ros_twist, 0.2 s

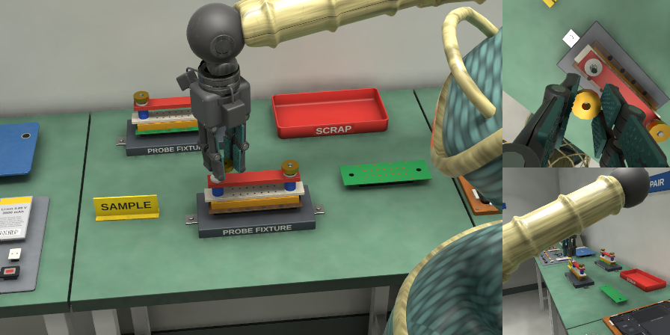R 680 -43 146, 0 0 -100, -5 -100 0, 25. Camera -243 524 963, 66 -44 -61, -57 -82 -3

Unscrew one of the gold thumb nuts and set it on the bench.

twist: {linear: {x: -0.123, y: 0.003, z: -0.019}, angular: {x: -0.01, y: -0.01, z: -1.76}}
gripper: {position: 0.020}
